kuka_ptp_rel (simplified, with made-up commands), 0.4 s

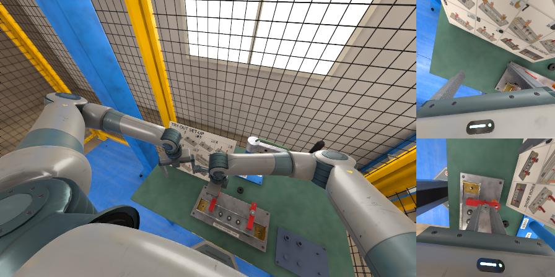R joints 69 2 -103 109 65 -84 20, 387 101 990, 0 0 -100, 100 -1 0, 25. L joints 77 61 -111 131 63 -71 107, 406 308 1012, 0 0 -100, 52 -85 0, 128. Torso joints 940. Base. Camera 129 34 1668, 63 26 -73, 39 -92 0

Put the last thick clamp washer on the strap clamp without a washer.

R: PTP_REL {A1 0.00, A2 0.08, A3 0.00, A4 0.03, A5 -0.01, A6 0.00, A7 -0.05}
R: GRIP(0.2)
L: PTP_REL {A1 0.00, A2 0.06, A3 -0.01, A4 -0.03, A5 0.01, A6 0.05, A7 -0.08}
